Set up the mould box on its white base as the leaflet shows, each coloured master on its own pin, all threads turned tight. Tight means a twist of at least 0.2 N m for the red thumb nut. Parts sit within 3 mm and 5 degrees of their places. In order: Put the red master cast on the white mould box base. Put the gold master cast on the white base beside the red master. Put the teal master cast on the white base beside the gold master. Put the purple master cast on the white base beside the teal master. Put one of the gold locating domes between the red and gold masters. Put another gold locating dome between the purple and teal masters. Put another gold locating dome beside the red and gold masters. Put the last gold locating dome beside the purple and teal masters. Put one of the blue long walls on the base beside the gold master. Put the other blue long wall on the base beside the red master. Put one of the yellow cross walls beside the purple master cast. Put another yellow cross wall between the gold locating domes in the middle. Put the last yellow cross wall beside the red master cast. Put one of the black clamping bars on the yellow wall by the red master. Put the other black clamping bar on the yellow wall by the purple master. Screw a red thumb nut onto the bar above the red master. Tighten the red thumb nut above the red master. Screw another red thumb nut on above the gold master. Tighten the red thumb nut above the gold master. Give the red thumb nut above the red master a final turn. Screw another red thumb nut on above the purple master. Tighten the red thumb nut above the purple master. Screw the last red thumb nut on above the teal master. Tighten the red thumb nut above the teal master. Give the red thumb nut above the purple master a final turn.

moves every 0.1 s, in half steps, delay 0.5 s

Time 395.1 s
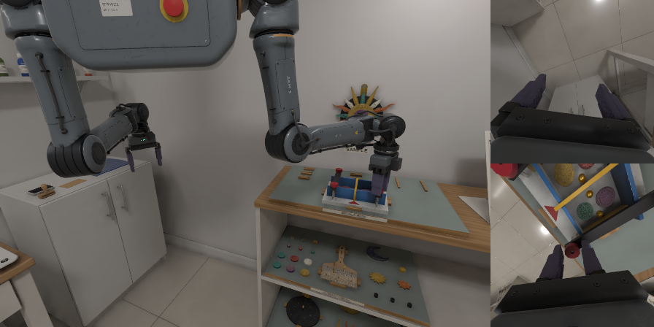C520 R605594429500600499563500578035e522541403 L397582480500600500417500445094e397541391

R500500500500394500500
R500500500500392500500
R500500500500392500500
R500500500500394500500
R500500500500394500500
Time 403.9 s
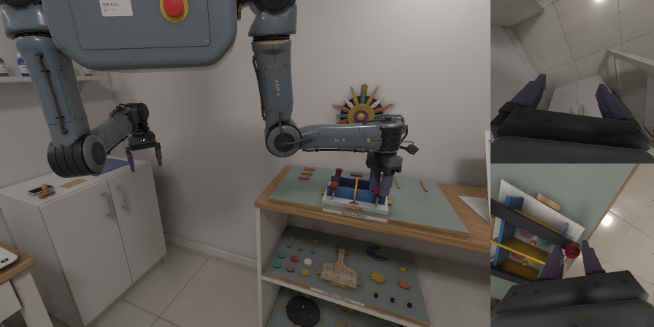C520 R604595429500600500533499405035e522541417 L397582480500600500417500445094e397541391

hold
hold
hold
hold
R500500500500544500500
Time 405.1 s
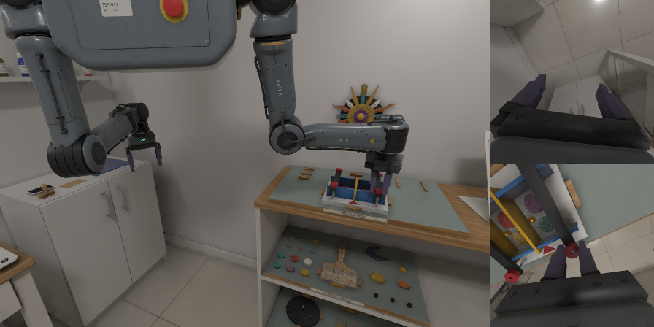C520 R605594430500600499566499425026e525540420 L397582480500600500417500445094e397541391

R500500500500600500500
R500500500500600500500
R500500500499600498500
R500500500499602498500
R500500500500602500500
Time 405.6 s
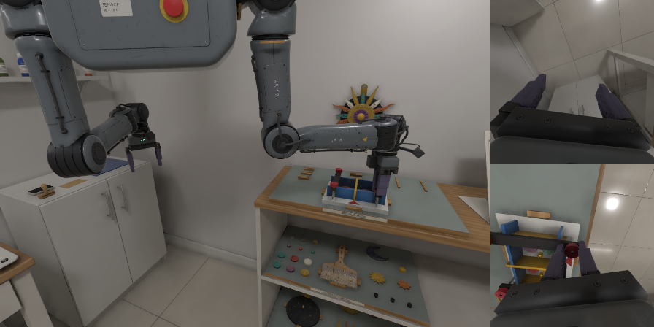C520 R605595430500600500474500403026e519541414 L397582480500600500417500445094e397541391

R500500500500600500500
R500500500500600500500
R500500500499602498500
R500500500499602498500
R500500500499600498500
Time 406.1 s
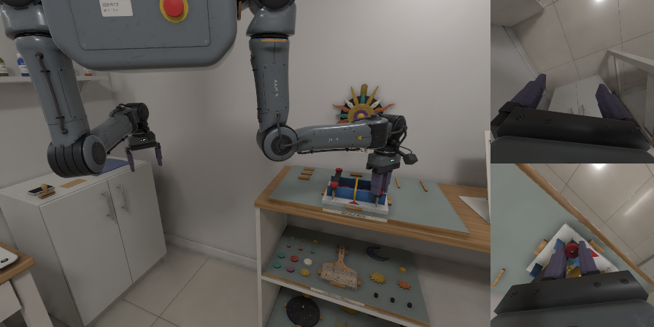C520 R605595429500600499403500477026e517542410 L397582480500600500417500445094e397541391

R500500500499600498500
R500500500499600498500
R500500500499600498500
R500500500500598500500
R500500500500574500500
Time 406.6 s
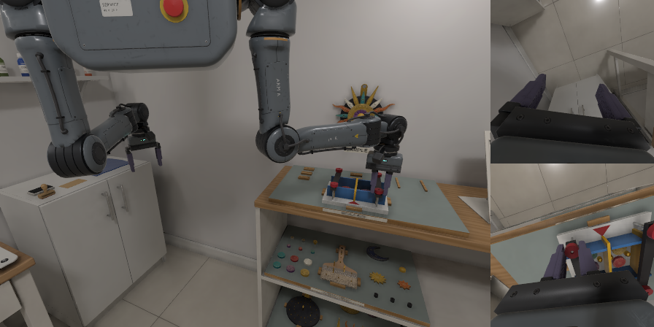C520 R605595429500600500420500561026e517542407 L397582480500600500417500445094e397541391

R500500500500548500500
R500500500500536500500
R500500500500534500500
R500500500500532500500
R500500500500534500500
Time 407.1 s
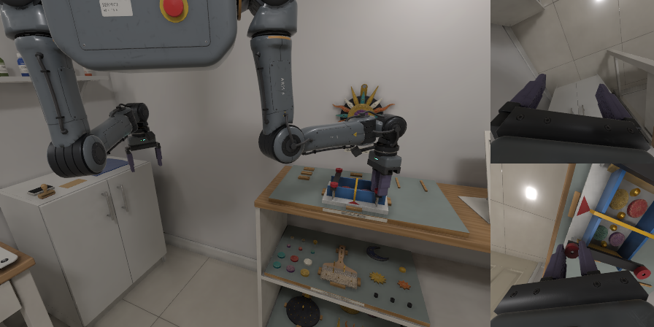C520 R605595429500600500504500600026e520542404 L397582480500600500417500445094e397541391

R500500500500536500500
R500500500500490500500
hold
hold
hold
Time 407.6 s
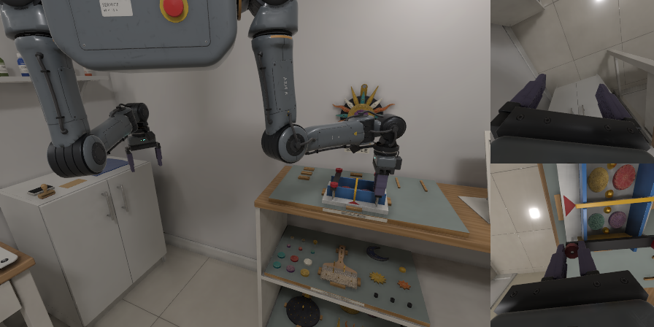C520 R604595430500600500543500590024e522541403 L397582480500600500417500445094e397541391

hold
R500500500500498500511
hold
hold
hold
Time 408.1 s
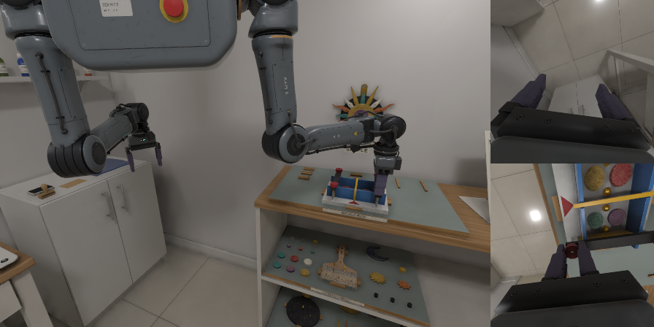C520 R604595430500600500543500590024e521541403 L397582480500600500417500445094e397541391

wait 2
R500494500500498500500
R500480500
R502472503500484500500
R505478509500450500500
R508488516500422500507
R508496521500412500500
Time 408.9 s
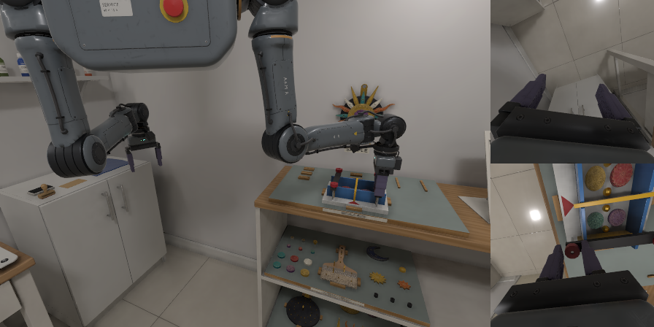C520 R604595430500600500542500591035e521541403 L397582480500600500417500445094e397541391

R511500521500412500500
R512500523500412500500
R512498523500410500500
R512500523500410500500
R512500523500410500500
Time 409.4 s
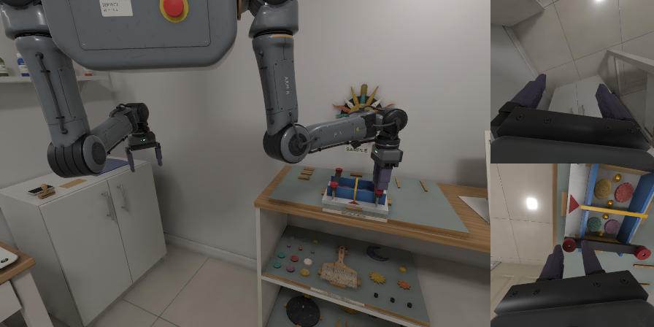C520 R605590431500600500508500600035e522541402 L397582480500600500417500445094e397541391

R512500523500412500500
R512500523500412500500
R512500523500410500500
R512500523500410500500
R512500523500412500500
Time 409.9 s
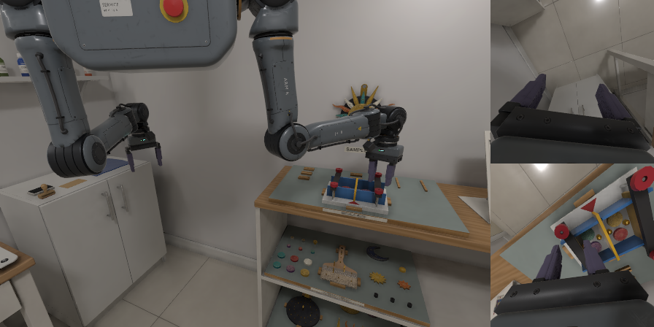C520 R609589438500600500429500570042e524541408 L397582480500600500417500445094e397541391

R512498523501412502500
R512500523501412502500
R512500523502410499500
R512500523502410499500
R512500523500412500500
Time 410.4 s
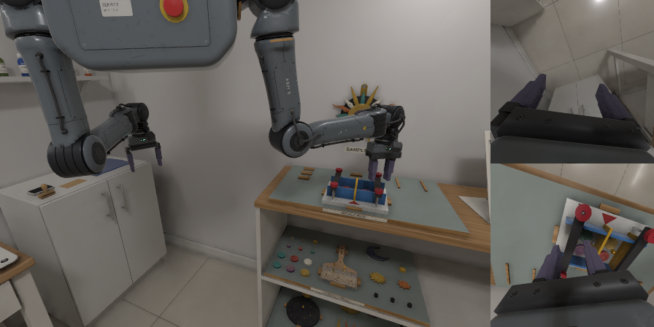C520 R612590444500600499400500491042e527540414 L397582480500600500417500445094e397541391

R512498523500412500500
R512498523500410500500
R510500524500410500500
R512500523500412500500
R512500523501412502500
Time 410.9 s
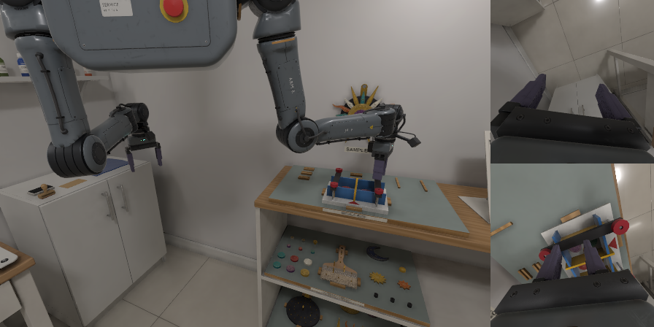C520 R616590451500600500450500414042e535538420 L397582480500600500417500445094e397541391

R512500523501412502500
R512498523500414500500
R510498520500424500500
R507500515500444500500
R504500510501466502500e512494500
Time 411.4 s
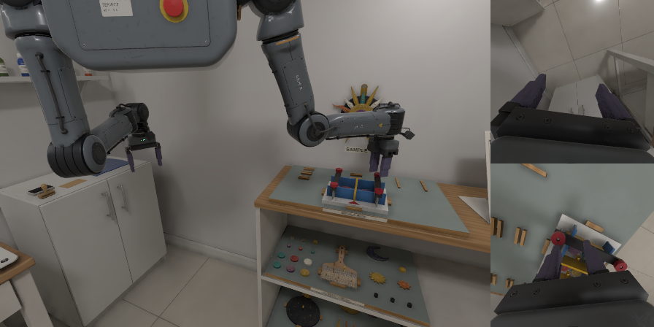C520 R619589457500600500525499403042e542535423 L397582480500600500417500445094e397541391

R502500503501486502500e501500502
hold
hold
hold
R500510500
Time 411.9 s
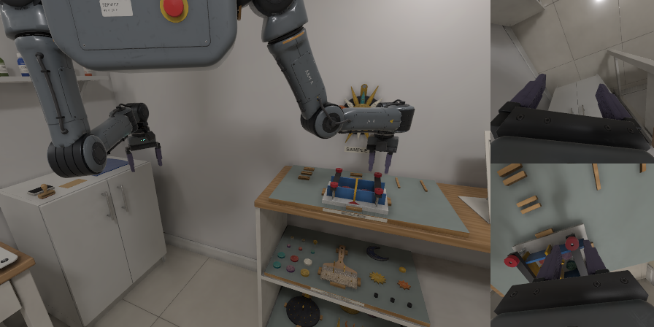C520 R622589463500600499584499446042e552531424 L397582480500600500417500445094e397541391

R500520500
R502522499
R502520499501502497500
R500512500
hold
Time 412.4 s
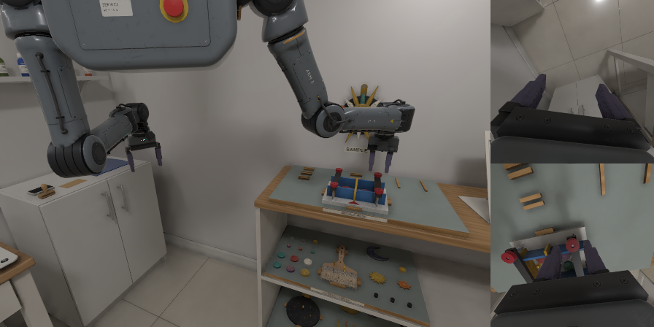C520 R622589463500600500587500451042e552531425 L397582480500600500417500445094e397541391

hold
R500500500500500500460
R500500500500500500460
R500500500500500500460
hold
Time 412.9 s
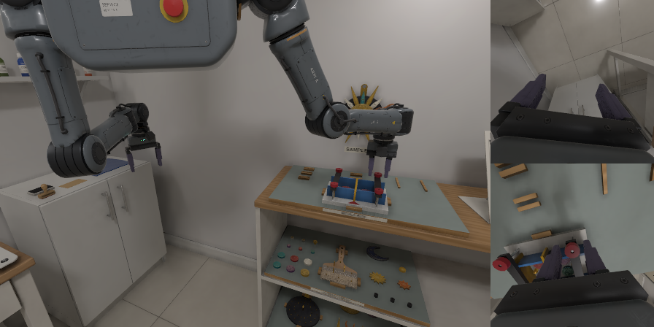C520 R622594463501600500587499451042e554531420 L397582480500600500417500445094e397541391

R500500500500500500469
R500500500
hold
hold
hold
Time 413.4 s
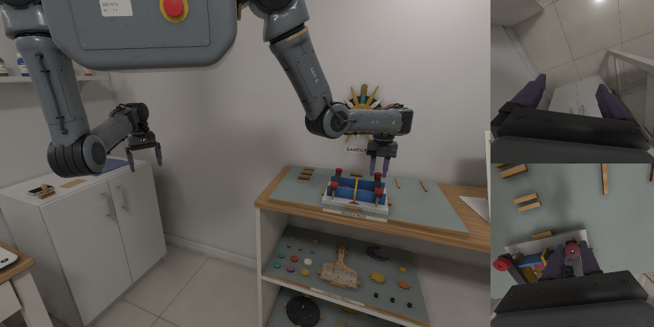C520 R622594463501600500587499451026e554531420 L397582480500600500417500445094e397541391

hold
R500500500500542500500
R500500500501586502500
R500500500501600502500
R500500500500600500500
R500500500502602499500
R500500500502602499500
R500500500500600500500
R500500500501600502500
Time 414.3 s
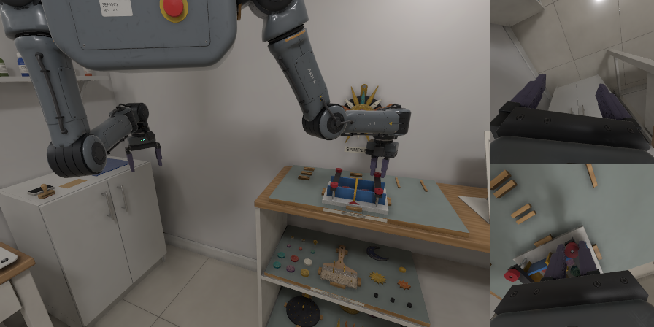C520 R622594463500600500567500426025e551532420 L397582480500600500417500445094e397541391

R500500500502602499500
R500500500502602499500
R500500500502600499500
R500500500500600500500
R500500500500600500500
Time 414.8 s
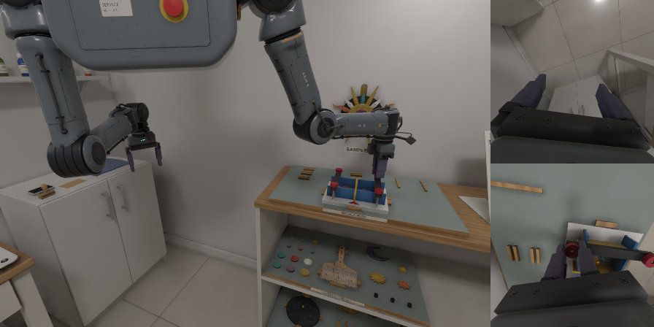C520 R622594463501600500477500403025e545535421 L397582480500600500417500445094e397541391

R500500500502596499500
R500500500502572499500
R498500501500546500500
R498500501500536500500
R500500500500536500500
